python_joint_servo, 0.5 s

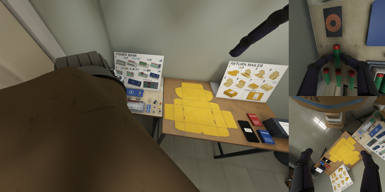R joints 161 -20 -132 58 15 95 156, 278 58 600, 0 0 -100, 0 100 0, 126, tips 0 -74 146, 0 74 147. L joints -3 16 55 80 54 -91 31, 75 645 19, -15 12 -98, 76 -62 -19, 13, tips 0 15 145, 0 -14 146. Torso joints 674. Base. Head 60 52. Camera 50 68 684, 30 53 -79, 87 -50 0
right.servo_j([2.818, -0.345, -2.300, 1.009, 0.255, 1.663, 2.717])
right.gripper.move(0.126)
right.move_thumb(0.000, -0.074, 0.146)
right.move_index(0.000, 0.074, 0.147)
left.servo_j([-0.054, 0.275, 0.952, 1.404, 0.950, -1.586, 0.542])
left.gripper.move(0.013)
left.move_thumb(0.000, 0.015, 0.145)
left.move_index(0.000, -0.014, 0.146)
torso.move(0.674)
base.move(0.000, 0.000, 0.000)
head.move(1.047, 0.916)

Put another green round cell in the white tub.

right.servo_j([2.819, -0.344, -2.301, 1.011, 0.255, 1.662, 2.717])
left.servo_j([-0.227, 0.346, 0.738, 1.607, 1.054, -1.820, 0.694])
left.gripper.move(0.000)
left.move_thumb(0.000, 0.008, 0.142)
left.move_index(0.000, -0.002, 0.142)
